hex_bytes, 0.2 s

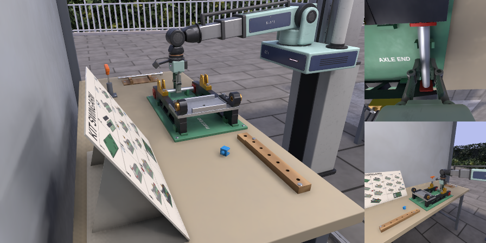R -32 391 1186, 0 100 1, -31 0 95, 20. Base. Camera 1237, -1 43 91, 100 3 0

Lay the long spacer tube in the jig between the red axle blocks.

800800800800800800AB9800800800
